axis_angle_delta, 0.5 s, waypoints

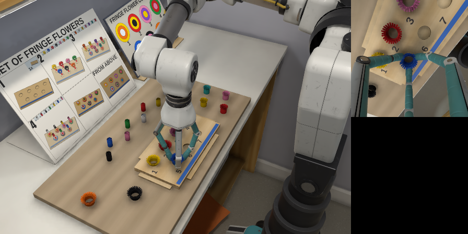R 328 121 45, 0 0 -100, -100 -4 0, 21, tips 0 -20 199, 14 8 200, -14 7 199. Base. Camera 9 676 756, 38 -65 -66, -86 -51 0

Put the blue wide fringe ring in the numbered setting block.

position: 0.0 0.0 0.0; rotation: -0.54 -0.84 0.04 0.1; gripper: 2.7; thumb: 0.0 -0.3 0.0; index: 0.2 0.1 0.0; middle: -0.2 0.1 0.0
